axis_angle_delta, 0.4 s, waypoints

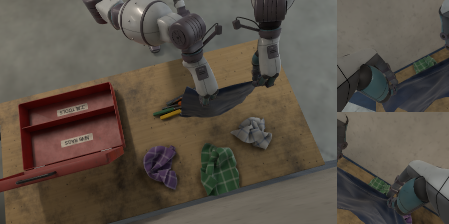R 995 -112 1182, 5 5 -100, 100 0 5, 0, tips 23 50 152, 31 69 155, 6 62 151. L 997 80 1184, 5 -5 -100, -100 0 -5, 0, tips 22 -54 150, 30 -71 154, 5 -64 152. Base. Camera 1273 -304 2020, -29 5 -96, 30 95 -4

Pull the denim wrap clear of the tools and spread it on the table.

right position: 0.0 -0.1 0.0; rotation: -0.29 0.96 -0.01 0.8; thumb: 0.2 2.6 -1.2; index: -0.2 -2.1 -0.9; middle: 0.1 -0.3 -0.2
left position: 0.0 -0.1 0.0; rotation: -0.48 0.84 -0.23 0.5; thumb: 0.3 -2.2 -1.0; index: 0.0 1.9 -0.8; middle: 0.1 0.5 -0.3
base: 0.0 6.4 -0.1
